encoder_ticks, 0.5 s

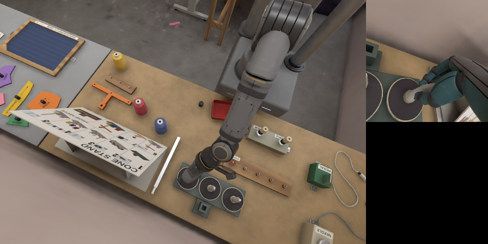R joints 12 36 11 106 99 -24 -76, 555 -68 81, 2 1 -100, 81 -58 1, 11, tips 13 26 105, 18 49 105, 3 50 105. Torso joints 575. Base. Camera 620 -101 761, -35 -10 -93, -40 91 5
2185,2458,2172,3254,3172,1774,1181,11,13,26,105,18,49,105,3,50,105,575,0,0,2048

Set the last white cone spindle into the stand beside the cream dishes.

2085,2682,2188,2848,3551,1191,1476,0,14,37,101,17,43,103,4,47,104,574,0,0,2048
